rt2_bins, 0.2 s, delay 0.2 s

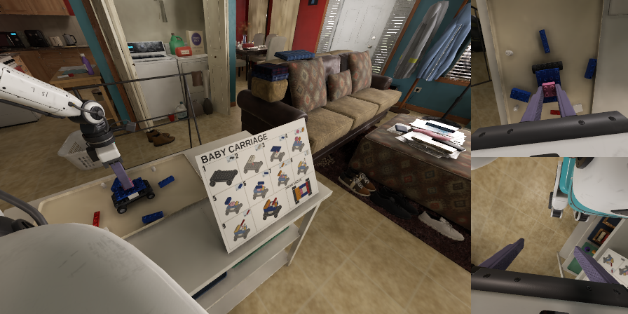R 242 -185 285, 0 0 -100, 0 100 0, 128. L 261 606 93, 0 0 -100, -26 -97 0, 30. Base. Head 35 38. Camera 141 49 530, 65 45 -62, 57 -82 0

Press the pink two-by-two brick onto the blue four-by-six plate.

0 128 128 128 128 128 128 0 128 129 125 128 128 126 255 128 128 128 128 128
